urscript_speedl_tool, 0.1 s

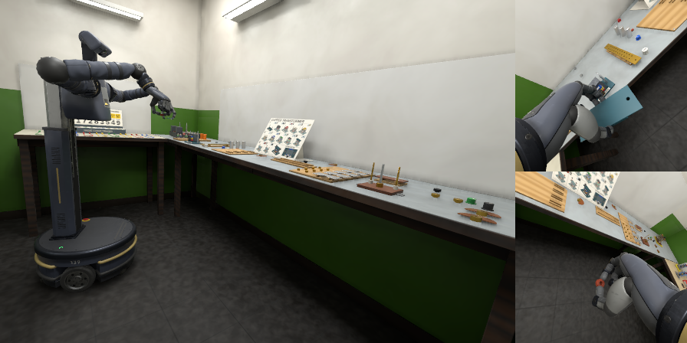R -472 -2 1196, 0 100 0, 98 0 18, 5, tips 18 31 106, 18 59 108, 6 44 68, -10 41 61, -22 40 55. L -719 -2 1943, 0 100 0, -90 0 -44, 52, tips 15 -13 124, 24 -80 125, 6 -80 125, -10 -43 56, -22 -41 51. Base. Camera 1025, 2 19 98, 100 -8 0

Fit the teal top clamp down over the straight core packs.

speedl(in_tool([0.000, 0.000, 0.000, 0.00, 0.00, 0.00]), a=5) # right
rq_move(249) # right
set_thumb([0.000, 0.000, 0.000]) # right
set_index([0.000, 0.000, 0.000]) # right
set_middle([0.000, 0.000, 0.000]) # right
set_ring([0.000, 0.000, 0.000]) # right
set_little([0.000, 0.000, 0.000]) # right
speedl(in_tool([-0.005, 0.002, 0.001, 0.00, 0.00, 0.00]), a=5) # left
rq_move(155) # left
set_thumb([0.000, 0.000, 0.000]) # left
set_index([0.000, 0.000, 0.000]) # left
set_middle([0.000, 0.000, 0.000]) # left
set_ring([0.000, 0.000, 0.000]) # left
set_little([0.000, 0.000, 0.000]) # left
set_base([0.110, 0.001, 0.25])
